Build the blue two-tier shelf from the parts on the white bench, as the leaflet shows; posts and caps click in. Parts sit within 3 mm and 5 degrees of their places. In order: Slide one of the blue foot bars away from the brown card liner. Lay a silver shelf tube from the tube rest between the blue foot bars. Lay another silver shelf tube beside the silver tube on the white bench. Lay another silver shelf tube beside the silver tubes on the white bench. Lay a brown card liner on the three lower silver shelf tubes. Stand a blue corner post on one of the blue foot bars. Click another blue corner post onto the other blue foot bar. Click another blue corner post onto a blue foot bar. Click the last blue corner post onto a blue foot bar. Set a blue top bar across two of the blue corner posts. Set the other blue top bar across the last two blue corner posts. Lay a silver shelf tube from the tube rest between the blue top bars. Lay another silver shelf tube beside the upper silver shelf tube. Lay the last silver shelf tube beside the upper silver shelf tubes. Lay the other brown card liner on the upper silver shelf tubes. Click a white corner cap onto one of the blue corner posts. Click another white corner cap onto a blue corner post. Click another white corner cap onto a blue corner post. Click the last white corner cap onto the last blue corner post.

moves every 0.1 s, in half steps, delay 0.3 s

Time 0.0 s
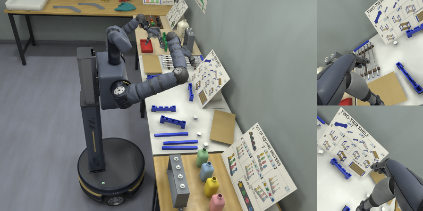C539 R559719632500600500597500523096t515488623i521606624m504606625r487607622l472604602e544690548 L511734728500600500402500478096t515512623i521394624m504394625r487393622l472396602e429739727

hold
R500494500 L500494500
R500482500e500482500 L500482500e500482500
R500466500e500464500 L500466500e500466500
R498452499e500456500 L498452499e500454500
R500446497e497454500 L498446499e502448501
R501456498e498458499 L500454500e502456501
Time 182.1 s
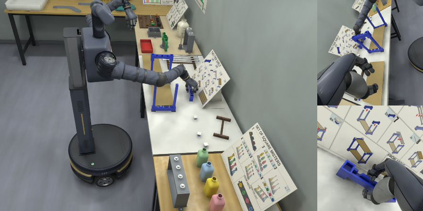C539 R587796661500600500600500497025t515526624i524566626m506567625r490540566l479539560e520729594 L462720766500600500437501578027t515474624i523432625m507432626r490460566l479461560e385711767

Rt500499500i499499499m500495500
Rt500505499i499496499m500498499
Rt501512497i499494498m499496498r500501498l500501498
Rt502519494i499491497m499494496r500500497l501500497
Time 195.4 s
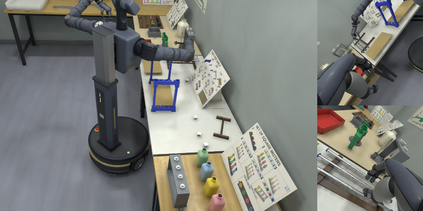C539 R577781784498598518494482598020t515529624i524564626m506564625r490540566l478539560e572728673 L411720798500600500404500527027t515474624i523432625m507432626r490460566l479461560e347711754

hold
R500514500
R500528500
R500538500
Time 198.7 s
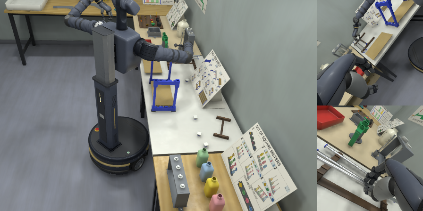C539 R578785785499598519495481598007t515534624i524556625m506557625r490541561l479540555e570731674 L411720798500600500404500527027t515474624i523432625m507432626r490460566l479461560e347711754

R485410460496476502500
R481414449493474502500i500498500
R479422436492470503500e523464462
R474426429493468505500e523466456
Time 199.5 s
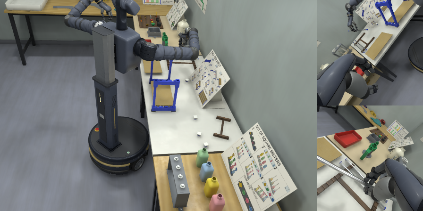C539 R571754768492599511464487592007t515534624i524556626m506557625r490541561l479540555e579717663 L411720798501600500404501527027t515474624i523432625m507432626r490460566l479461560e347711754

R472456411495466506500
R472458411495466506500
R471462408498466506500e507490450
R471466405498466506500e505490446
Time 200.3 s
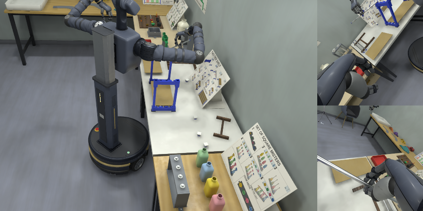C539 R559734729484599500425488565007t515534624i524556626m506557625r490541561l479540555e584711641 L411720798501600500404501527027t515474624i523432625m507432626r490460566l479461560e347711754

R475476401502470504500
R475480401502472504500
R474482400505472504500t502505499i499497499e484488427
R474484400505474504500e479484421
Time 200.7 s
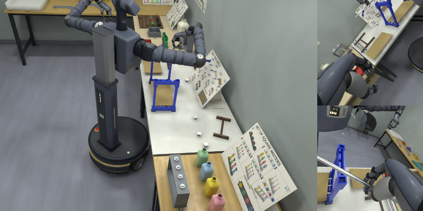C539 R553727708482598498412485545007t515534624i524556626m506557625r490541561l479540555e584711627 L411720798501600500404501527027t515474624i523432625m507432626r490460566l479461560e347711755

R475490398503476503500
R478496398504476501500
R479502399506476502500
R481512401506480502500
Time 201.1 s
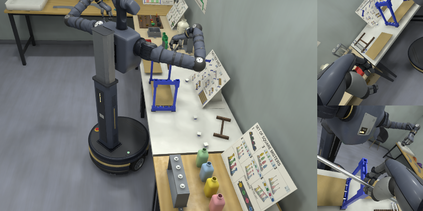C539 R547723686481598498405482525007t516534624i524556626m506557625r490541561l479540555e580708611 L411720798500600500404500527027t515474624i523432625m507432626r490460566l479461560e347710754

R483528410504482501500
R486542429503484500500
R492544458503490500500
R497536482502494501500
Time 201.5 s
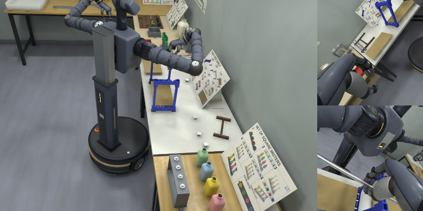C539 R543724664481598499402481508007t516534624i524556626m506557625r490541561l479540555e571704592 L411720798500600500404501527027t515474624i523432625m507432626r490460566l479461560e347711754

R500520494
R501506498
hold
hold
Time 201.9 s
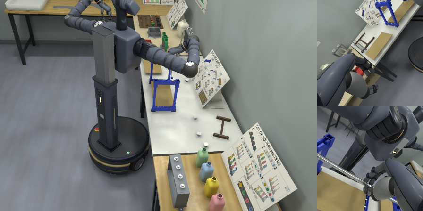C539 R541733653480598500402480499007t516534624i524556626m506557625r490541561l479540555e563699581 L411720798501600500404501527027t515474624i523432625m507432626r490460566l479461560e347711754

R500502500498498499500
R500504500498494499500t500505499m500499500
R500506500498494499500
R500506500498496499500
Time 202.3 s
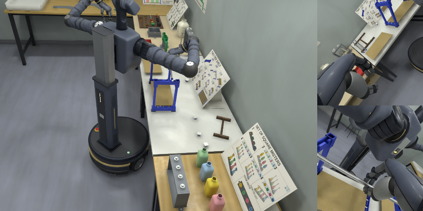C539 R541733653480598500402480499007t516534624i524556626m506557625r490541561l479540555e563699581 L411720798500600500404500527027t515474624i523432625m507432626r490460566l479461560e347711754

R500514500
R498522499
R498526499
R500524500
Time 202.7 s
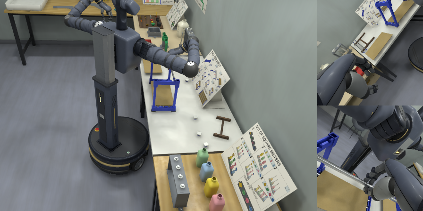C539 R541735653481598498402481496007t515535625i524556626m506557626r490541561l479540555e564700582 L411720798500600500404500527027t515474624i523432625m507432626r490460566l479461560e347711754

hold
R500502500
R500502500
hold
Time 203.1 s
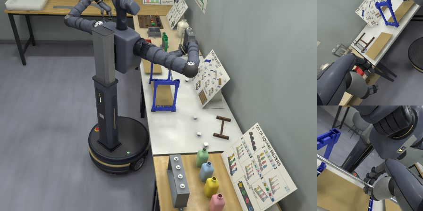C539 R541740653481598497402481496007t515535625i524556626m506557626r490541561l479540555e564700582 L411720798500600500404500527027t515474624i523432625m507432626r490460566l479461560e347711754

Rt501503499i499498499
Rt500501500i500499500m500499500
Rt500499500i500501500m500501500
Rt500498500i500502500m500502500
Rt500497500i500503500m500504500
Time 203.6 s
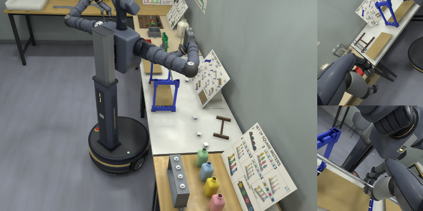C539 R541740653481598498402481496007t515535625i524556626m506557626r490541561l479540555e564700582 L411720798500600500404501527027t515474624i523432625m507432626r490460566l479461560e347711754

Rt500496500i500505500m500505500
Ri500506500m500505500r500500502l500500502
Rr500499503
hold
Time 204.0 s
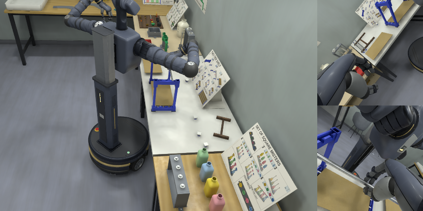C539 R541741653481598498402481496011t515532625i524558626m506559626r490541561l479540555e564700582 L411720798500600500404500527027t515474624i523432625m507432626r490460566l479461560e347711754

Rr500499503l500500502
R500496500
R500476500t500501500
R503456503r499500501l500499501
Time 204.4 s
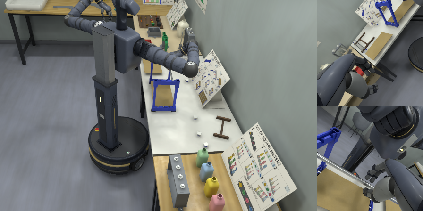C539 R541740653481598498402481496020t515529625i524564626m506564626r491540563l478540557e564700582 L411720798500600500404500527027t515474624i523432625m507432626r490460566l479461560e347711754

R514442512498508499500
R529438525498518499500
R550456546497526497500l501500501
R565480565497532497500
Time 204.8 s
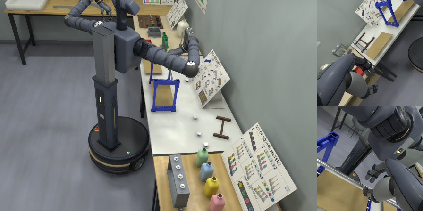C539 R541735653482598498402482495019t515530625i524564626m506564626r490540565l478540558e564700582 L411720798500600500404500527027t515474624i523432625m507432626r490460566l479461560e347711754

R570500575497536497500
R566514574497538497500t500499500
R558522573495538496500e525512538
R553526570497538495500
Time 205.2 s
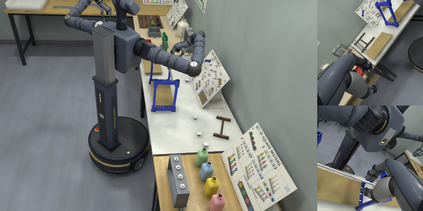C539 R553726665483599500403483517019t515530625i524564626m506564626r490540566l479539560e570704590 L411720798500600500404500527027t515474624i523432625m507432626r490460566l479461560e347711754

R548530569497538495500
R544534571498538496500
R540538573498538496500
R536542571497538495500
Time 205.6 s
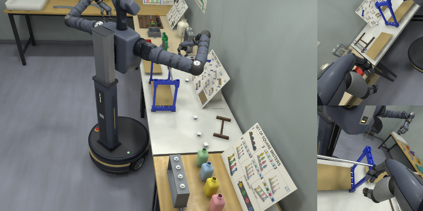C539 R565730681485599501412487545020t515529625i524564626m506564626r490540566l479539560e575707599 L411720798500600500404500527027t515474624i523432625m507432626r490460566l479461560e347711754

R532544573497538495500
R528546578498540493500
R521552582500538494500
R514558584498538496500
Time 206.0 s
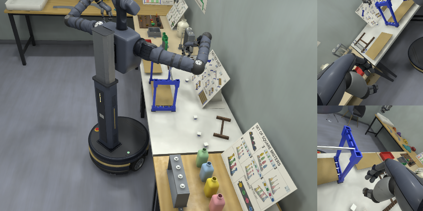C539 R574738696488599502427490568020t515529625i524564626m506564626r490540566l479539560e579710607 L411720798500600500404500527027t515474624i523432625m507432626r490460566l479461560e347711754

R501560584498536496500e510514546
R489558579498530496500
R484544561500522494500
R484532539500516497500
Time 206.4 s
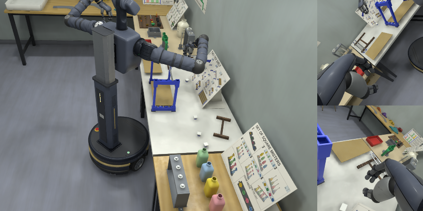C539 R578750715492600502450494586020t515529625i524564626m506564626r490540566l479539560e581715617 L411720798500600500404500527027t515474624i523432625m507432626r490460566l479461560e347711754

R490516518501508498500
hold
hold
hold
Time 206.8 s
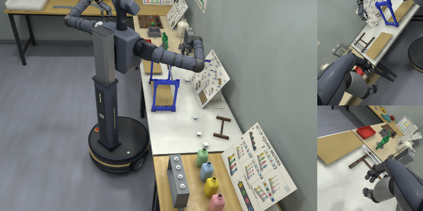C539 R575758726494600502463496593020t515529625i524564626m506564626r490540566l479539560e582718625 L411720798500600500404501527027t515474624i523432625m507432626r490460566l479461560e347711755

B500500501
B500500511
B500500528
R497500503 L497500500 B500500545
L494502500 B500500554
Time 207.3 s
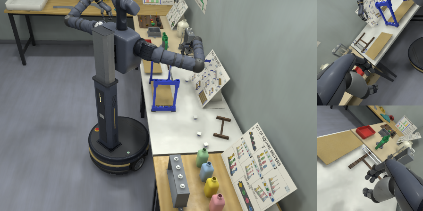C539 R575758726494600503463495593020t515529625i524564626m506564626r490540566l479539560e582718625 L411720798500600500404500527027t515474624i523432625m507432626r490460566l479461560e347711754

B500500554
L498500499 B500500544
B500500527
L504498498
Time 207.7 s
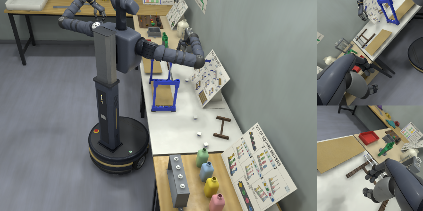C539 R566759741494600502452495588020t515529625i524564626m506564626r490540566l479539560e585718642 L394720792500600500401500515027t515474624i523432625m507432626r490460566l479461560e336711742

R504502495 L506498500 B501500500
R503500497 L504498501 B503500499
B504500500
B505500500
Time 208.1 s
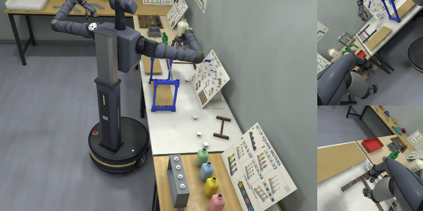C539 R557758752494600501445496583020t515529625i524564626m506564626r490540566l479539560e586718655 L382720787501600500400501506027t515474624i523432625m507432626r490460566l479461560e329711731

B506500500
L500500500 B508500500
B509500501
B509500501
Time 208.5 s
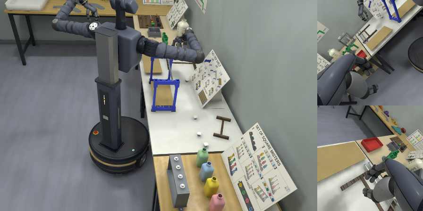C539 R559758753494600501445495583020t515529625i524564626m506564626r490540566l479539560e587718655 L384720788501600500400501506027t515474624i523432625m507432626r490460566l479461560e330711733

B509500501
B510500500
B510500500
B510500500
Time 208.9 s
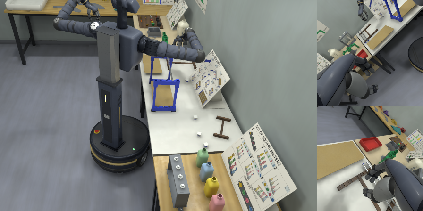C539 R561758756494600501445495583020t515529625i524564626m506564626r490540566l479539560e589718658 L385720792500600500400500506027t515474624i523432625m507432626r490460566l479461560e332711736

B510500501
B510500500
B510500500
B509500500
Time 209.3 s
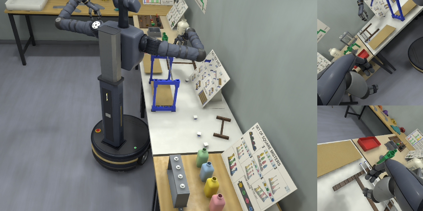C539 R563758760494600501445495583020t515529625i524564626m506564626r490540566l479539560e591718662 L387720796500600500400500506027t515474624i523432625m507432626r490460566l479461560e334711740

B507500500
B506500500
B506500500
B505500500
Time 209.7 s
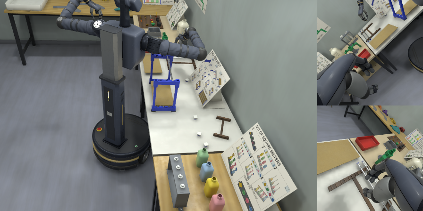C539 R565758764494600501445495583020t515529625i524564626m506564626r490540566l479539560e593718666 L389720799500600500400500506027t515474624i523432625m507432626r490460566l479461560e336711744

hold
B501500499
hold
B501500500
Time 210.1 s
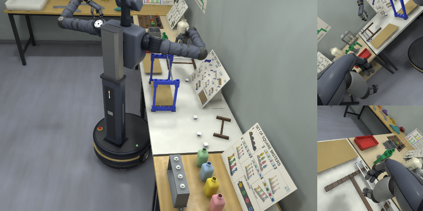C539 R566758766494600501445495583020t515529625i524564626m506564626r490540566l479539560e594718668 L390720802500600500400500506027t515474624i523432625m507432626r490460566l479461560e337711746

B502500500
B503500500
B503500500
B504500500
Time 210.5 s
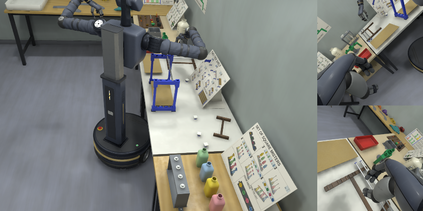C539 R566758766494600502445495583020t515529625i524564626m506564626r490540566l479539560e594718669 L390720802501600500400501506027t515474624i523432625m507432626r490460566l479461560e337711746

B504500500
B505500500
B505500500
B505500500
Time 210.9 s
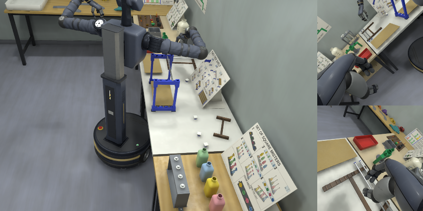C539 R567758767494600501445495583020t515529625i524564626m506564626r490540566l479539560e595718670 L391720803501600500400500506027t515474624i523432625m507432626r490460566l479461560e338711747

B505500500
B504500500
B504500500
B504500500
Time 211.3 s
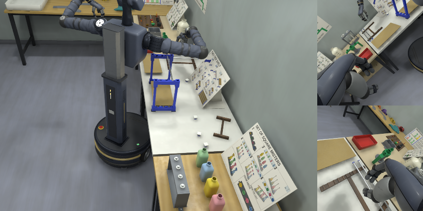C539 R568758769494600501445495583020t515529625i524564626m506564626r490540566l479539560e596718672 L392720805500600500400500506027t515474624i523432625m507432626r490460566l479461560e339711749

hold
B502500500
hold
hold
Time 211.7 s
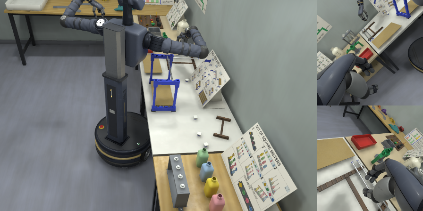C539 R568758771494600501445495583020t515529625i524564626m506564626r490540566l479539560e597718674 L393720807501600500400501506027t515474624i523432625m507432626r490460566l479461560e340711751

hold
hold
R504508517500504500500
R508518536498512499500
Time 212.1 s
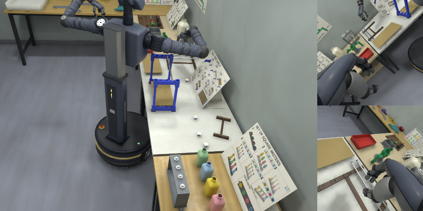C539 R569758771494600501445495583020t515529625i524564626m506564626r490540566l479539560e597718674 L393720807500600500400500506027t515474624i523432625m507432626r490460566l479461560e340711752

R512528556498520499500
R516534570500526497500
R517540574498530496500
R517542574498532496500
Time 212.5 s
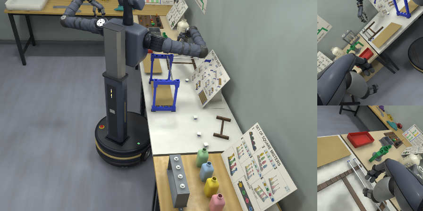C539 R570761777494600501450496587020t515529625i524564626m506564626r490540566l479539560e597719677 L393720807500600500400500506027t515474624i523432625m507432626r490460566l479461560e340711752

R516546573500532494500
R514552569500532494500
R514560557501530496500e479516548
R510564543500528497500
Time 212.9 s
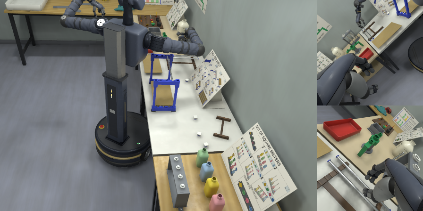C539 R574770793497600500471499596020t515529625i524564626m506564626r490540566l479539560e594722690 L393720807500600500400500506027t515474624i523432625m507432626r490460566l479461560e340711752

R507552525500520497500
R504538511500510497500
R502520501501504498500
R498506499501502498500
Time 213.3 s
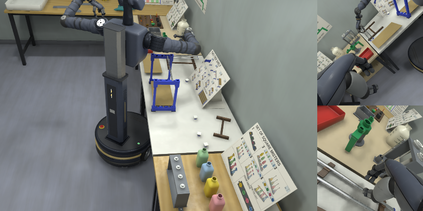C539 R576783804499600499491501600020t515529625i524564626m506564626r490540566l479539560e589726701 L393720807500600500400500506027t515474624i523432625m507432626r490460566l479461560e340711752

R500500500
hold
R500502500
R500514500
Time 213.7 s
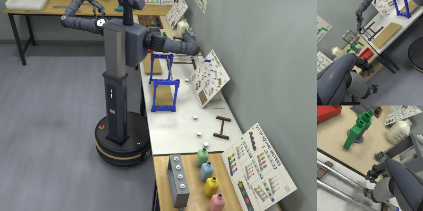C539 R576787805500600500495500600020t515529625i524564626m506564626r490540566l479539560e587729702 L393720807500600500400500506027t515474624i523432625m507432626r490460566l479461560e340711752

R500528500
R501538498
R501542498
R500536500
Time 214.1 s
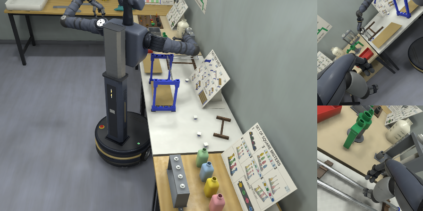C539 R577789805500600500495500600020t515529625i524564626m506564626r490540566l479539560e587729702 L393720807501600500400501506027t515474624i523432625m507432626r490460566l479461560e340711752

R500524500
R500512500
hold
hold
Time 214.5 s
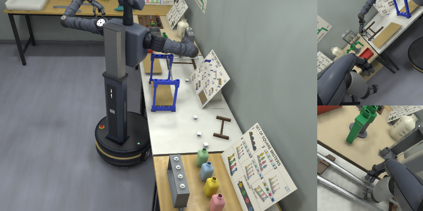C539 R577797805500600500495500600020t515529625i524564626m506564626r490540566l479539560e585733703 L393720807500600500400500506027t515474624i523432625m507432626r490460566l479461560e340711752

Rt500505500i500493500m500495500
Rt500506500m500494500
Rt500506500i500492499m500494500
Rt500506499i500492499m500494499
Rt500501499i499497499m500494499
